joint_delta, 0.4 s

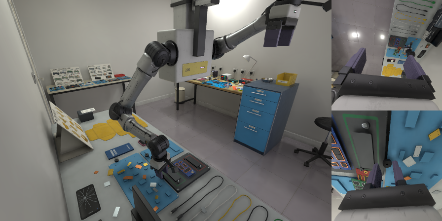R joints -25 31 0 111 32 -83 -6, 249 -374 845, -1 6 -100, 28 -96 -6, 30. L joints 117 6 -92 76 116 -97 71, 508 -52 1435, 0 0 -100, 0 -100 0, 94. Torso joints 528. Base. Camera 752 -704 1449, -74 54 -40, 59 80 -2

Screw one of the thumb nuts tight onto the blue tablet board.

R508497508446564535454500
